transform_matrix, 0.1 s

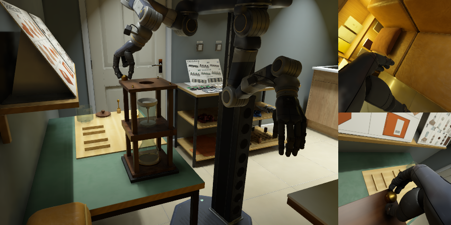R 498 -34 388, 0 -1 -100, 52 -85 1, 28, tips 14 25 125, 24 67 126, 6 67 125, -10 42 57, -22 42 52. L 223 482 236, 0 0 -100, -70 -72 0, 96, tips 15 12 123, 21 -106 124, 4 -106 125, -13 -107 122, -28 -104 102. Base. Camera 853 857 547, -51 -80 -32, -85 53 0
right matrix: 0.853 0.522 0.002 0.498 0.522 -0.853 -0.008 -0.034 -0.002 0.007 -1.000 0.388; gripper: 0.028; thumb: 0.014 0.025 0.125; index: 0.024 0.067 0.126; middle: 0.006 0.067 0.125; ring: -0.010 0.042 0.057; little: -0.022 0.042 0.052
left matrix: 0.717 -0.697 -0.002 0.223 -0.697 -0.717 0.001 0.482 -0.002 0.000 -1.000 0.236; gripper: 0.096; thumb: 0.015 0.012 0.123; index: 0.021 -0.106 0.124; middle: 0.004 -0.106 0.125; ring: -0.013 -0.107 0.122; little: -0.028 -0.104 0.102
base: 0.000 0.000 0.000

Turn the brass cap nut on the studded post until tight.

right matrix: 0.545 0.838 0.004 0.497 0.838 -0.545 -0.007 -0.034 -0.004 0.007 -1.000 0.390; gripper: 0.034; thumb: 0.015 0.022 0.124; index: 0.024 0.071 0.125; middle: 0.006 0.071 0.125; ring: -0.010 0.041 0.060; little: -0.021 0.040 0.058
left matrix: 0.717 -0.697 -0.002 0.223 -0.697 -0.717 0.002 0.482 -0.003 0.000 -1.000 0.237
